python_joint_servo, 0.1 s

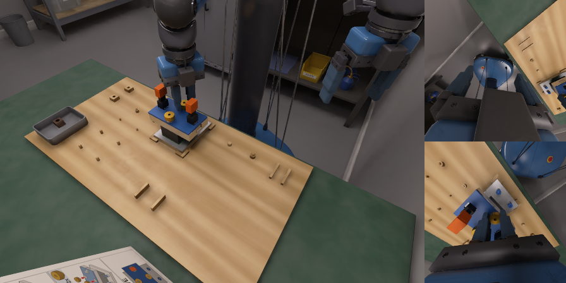R joints 17 -11 105 0 -94 -35, 352 -298 106, 0 0 -100, -31 95 0, 24. L joints -24 12 96 0 -108 24, 468 40 202, 0 0 -100, 0 -100 0, 94. Torso joints 845. Base. Camera 823 -280 481, -66 8 -74, 10 99 2
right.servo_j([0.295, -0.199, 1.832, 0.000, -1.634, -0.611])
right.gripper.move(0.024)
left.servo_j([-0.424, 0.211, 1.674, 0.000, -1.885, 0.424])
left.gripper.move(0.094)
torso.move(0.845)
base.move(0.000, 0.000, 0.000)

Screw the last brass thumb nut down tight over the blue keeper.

right.servo_j([0.296, -0.198, 1.834, 0.000, -1.637, -0.123])
right.gripper.move(0.000)
